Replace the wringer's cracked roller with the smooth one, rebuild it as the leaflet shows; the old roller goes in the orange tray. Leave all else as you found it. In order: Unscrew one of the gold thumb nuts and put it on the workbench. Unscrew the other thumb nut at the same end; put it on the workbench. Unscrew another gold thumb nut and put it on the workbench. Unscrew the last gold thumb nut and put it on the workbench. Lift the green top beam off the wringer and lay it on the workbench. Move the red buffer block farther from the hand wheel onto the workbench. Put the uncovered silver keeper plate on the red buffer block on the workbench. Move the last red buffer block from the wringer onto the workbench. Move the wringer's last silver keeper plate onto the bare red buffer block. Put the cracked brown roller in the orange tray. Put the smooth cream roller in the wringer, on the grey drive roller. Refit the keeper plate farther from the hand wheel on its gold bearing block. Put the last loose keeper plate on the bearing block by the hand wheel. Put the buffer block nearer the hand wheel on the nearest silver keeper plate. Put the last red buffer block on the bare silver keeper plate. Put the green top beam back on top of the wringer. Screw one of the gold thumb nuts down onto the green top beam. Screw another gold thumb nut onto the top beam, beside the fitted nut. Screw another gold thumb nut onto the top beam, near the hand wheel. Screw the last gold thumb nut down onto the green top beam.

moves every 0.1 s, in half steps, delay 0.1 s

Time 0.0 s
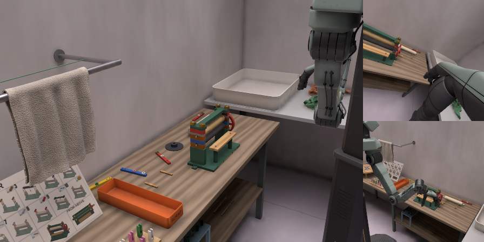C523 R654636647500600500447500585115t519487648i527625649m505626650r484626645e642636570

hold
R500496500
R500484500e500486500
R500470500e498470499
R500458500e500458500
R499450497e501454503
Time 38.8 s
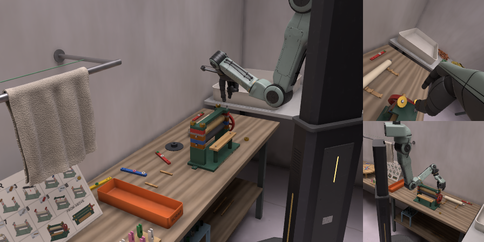C523 R552652682500600501564499577020t519529649i520584651m508552589r486549580e598622598

R453518494497512501500
R482538498497506501500
R496548501
R497546501
R500530500
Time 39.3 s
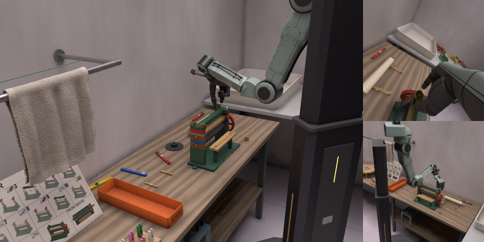C523 R543660681500600500570500571020t519529649i520584651m508552589r486549580e589619603

hold
hold
hold
hold
hold
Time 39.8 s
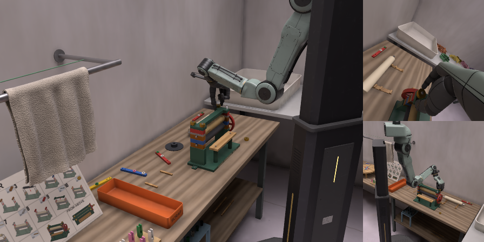C523 R543662681500600500570500571020t519529649i520584651m508552589r486549580e590620603

hold
R502498501
hold
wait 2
Rt500502500i500496500
Rt500506500i501493500
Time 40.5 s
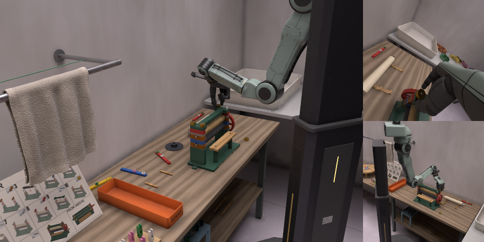C523 R543662681500600500570500571020t519529649i520584651m508552589r486549580e590620603

Ri501493500
Rt500505500i501493500
Rt500505500i500497500
Rt501510497i502488496r500500499
Rt503531488i505468486m500500497r500500497
Rt505545478i509454476m500500496r500500496
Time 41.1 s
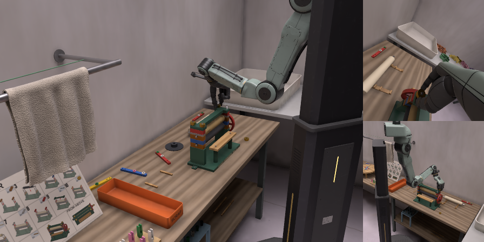C523 R543662681500600500570500571009t519536649i523576650m508552589r486549579e590620603

R497498501502494501500t508546477i501454474m500500496r500500496
R497498501500462500500t517545476i496456472m500500496r500500497
R504498495498430499500t522543479i504457475m500500496r500500497
R506496494500420500500t522538483i504462481m500500496r500501497
R506498496502422501500t521533487i504467485m500500496r500501497
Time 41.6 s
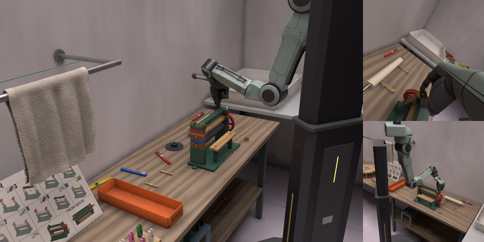C523 R542662682500600499542500591005t511539647i523574650m508552582r486549573e599623596

R503500499502426501500t515526490i503472489m500500496r500501497
R500500500500430500500t509520493i503478492m500500497r500501497
R498500499499434502500t502516495i503482494m500501497r500501497
R496498499501450503500t499519494i503479493r500501498
R497498497501476503500t500528490i506470488m500501499r500501499
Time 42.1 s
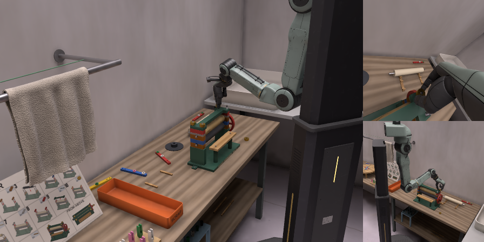C523 R544662682501600500478500598009t526537648i521576650m508553576r486551568e609624589

Rt501535485i507463483
Rt505539483i502458478
Rt512538483i496460478
Rt507521493i501477491
Rt499501499i509497500
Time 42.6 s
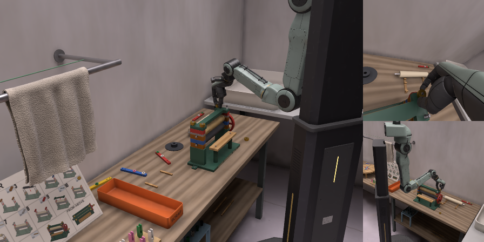C523 R543662681500600500472500596008t517537648i522574650m508554576r486551568e609624589

R501498498500500500500i509499500
Rt499500500i505499500
Ri502500500
Rt501500500i500501500m500500501r500500501
Rt502495500i495506500m500499505r500498504
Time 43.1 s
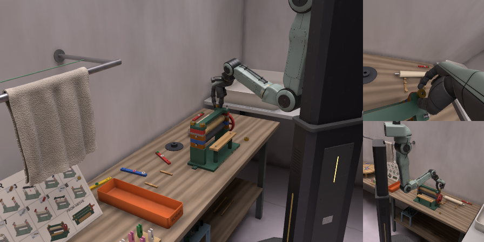C523 R543662681500600500472500596010t516536648i533576651m508554576r486551568e609624589

R502500501t503491500i491508499m500498508r500497507
Ri491506499m500499509r500498508
Rt502497501m499500507r500499507
Ri496501500m499501505
Rr500500502
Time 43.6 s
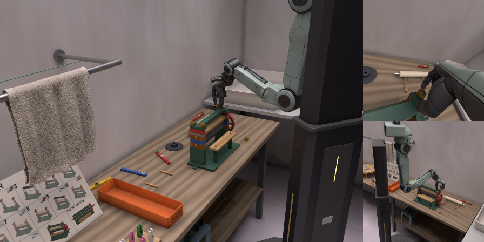C523 R543662681500600500472500596021t519527648i523584650m508552586r486548577e609624589

R500500500500514500500t500501500i498500500r500500501
R500500500500540500500m500500501r500500501
R501500498500552500500
R499498489500534500500
R497496478
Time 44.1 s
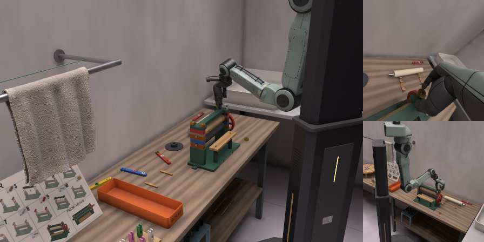C523 R543662681500600500499500600021t519528649i520584650m508552589r486548580e607624590

R480496472498502499500
R467498467
R478500459i501491499
R504502453i501488499
R536502464i500487498
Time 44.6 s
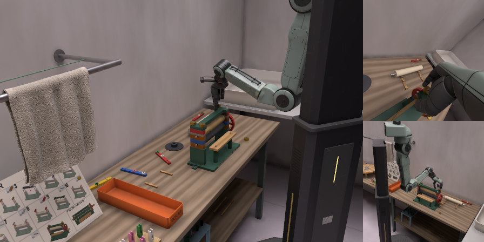C523 R538661673499600500501500600023t519529649i521590651m508552589r486548580e608624588

R559500489i499491498
R550500520500500500500i499498499
R524502540i499503501
R488502542i499504501
R460500531i499503501
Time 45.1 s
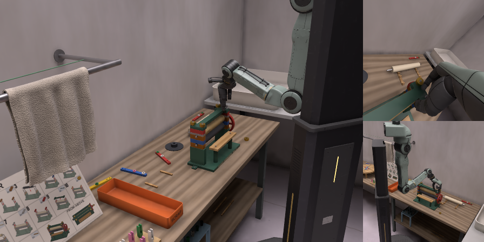C523 R548661675500600500501500600018t519529649i520580650m508552589r486548580e610625587

R446498504i500502500
R446500479
R474500459i501492499
R504500451i501489499
R538500464i500489498
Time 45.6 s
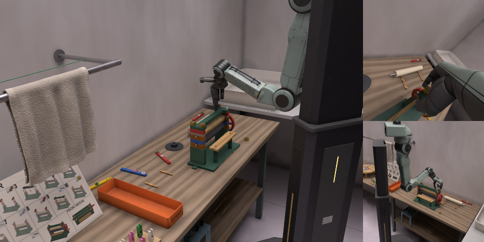C523 R538661674500600500501500600024t519529649i520591651m508552589r486548580e606624589

R557502488i499492498
R549500517
R525500538i499502501
R488502540i499504501
R460502531i499506501
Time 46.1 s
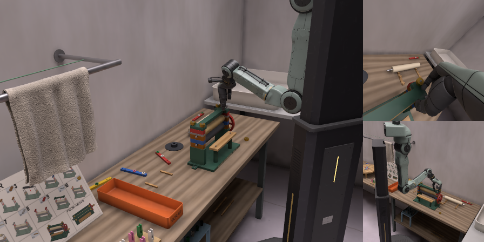C523 R548661674499600500501500600018t519529649i521578649m508552589r486548580e612625585

R447500507i499505501
R446500479
R473500457i501493499
R504500451i501490499
R538500464i500489499
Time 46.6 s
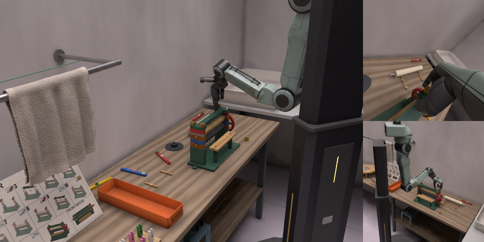C523 R538661673500600500501500600023t519529649i520590651m508552589r486548580e608624588

R560500487i499491499
R551500518
R524502540i499502500
R488502542i499504500
R460500529
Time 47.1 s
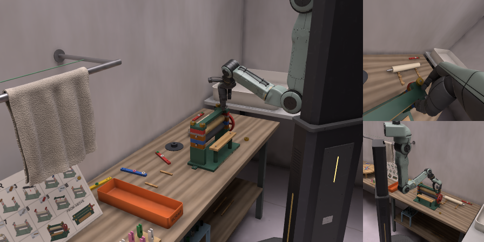C523 R548661674499600500501500600018t519529649i520579650m508552589r486548580e612625585

R446498504i499505501
R446500479i500497500
R473500457i501493499
R505500449i501490499
R538500464i501489498
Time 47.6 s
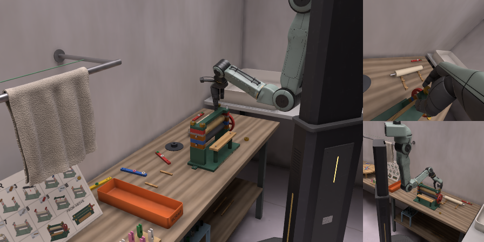C523 R538661673500600500501500600023t519529649i520590651m508552589r486548580e608624588

R558500486i499491498
R551500518
R526502541i499502501
R488502540i499504501
R460500529
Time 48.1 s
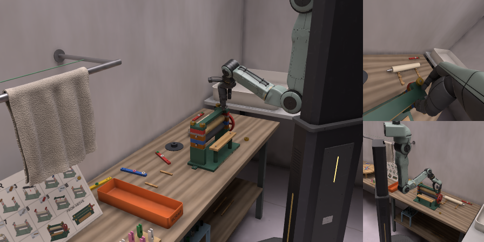C523 R548661674499600500501500600018t519529649i520579649m508552589r486548580e612625585

R446500504i499504501
R444500478
R473500457i501493499
R505500449i501490499
R538500464i501489498
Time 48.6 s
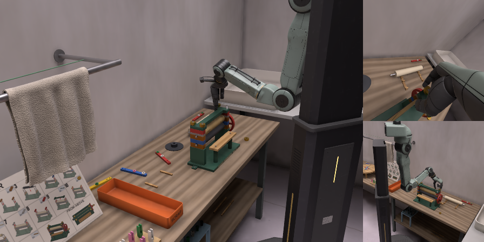C523 R538661673500600500501500600023t519529649i520590651m508552589r486548580e608624588

R560500487i499491498
R551500518
R525502538i499502500
R488502540i499504501
R460500529i499505501
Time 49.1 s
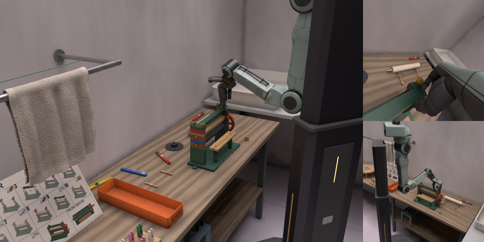C523 R548661674499600500501500600018t519529649i520579649m508552589r486548580e612625585

R445498506i499505501
R444500478
R470502458i501493500
R504500451i501490499
R538498464i500492499
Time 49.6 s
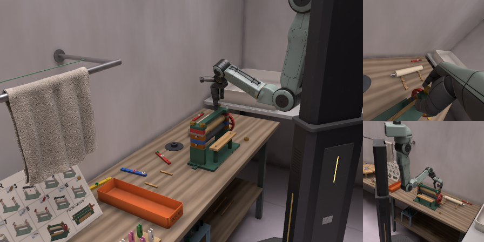C523 R538661674500600500501500600023t519529649i520589651m508552589r486548580e606624589

R557500488i499496499
R548500519
R522502539i499501500
R486502540i499503500
R465500533
